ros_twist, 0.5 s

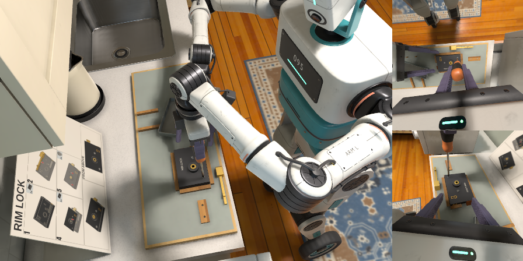R 441 -46 983, 36 60 -71, 86 -52 0, 90. L 458 70 1114, 1 0 -100, 11 99 1, 29. Base. Camera 565 574 1932, -12 -56 -82, -94 34 -9

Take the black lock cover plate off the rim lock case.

right_twist: {linear: {x: 0.000, y: 0.000, z: 0.000}, angular: {x: 0.00, y: 0.00, z: 0.00}}
right_gripper: {position: 0.090}
left_twist: {linear: {x: 0.000, y: -0.001, z: 0.000}, angular: {x: 0.00, y: -0.01, z: 0.97}}
left_gripper: {position: 0.000}
cmd_vel: {linear: {x: 0.000, y: 0.000}, angular: {z: 0.000}}
